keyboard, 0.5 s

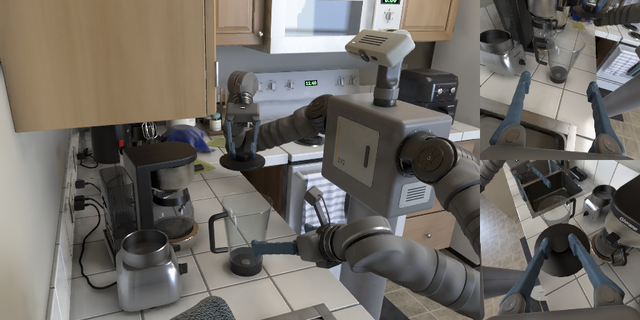R 12 390 1046, 0 62 -78, -100 0 0, 38. L 101 469 722, -44 47 77, 87 0 50, 124. Camera 1559, 0 37 93, 100 -1 0

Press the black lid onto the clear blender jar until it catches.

R> d5 f11 s111 x5
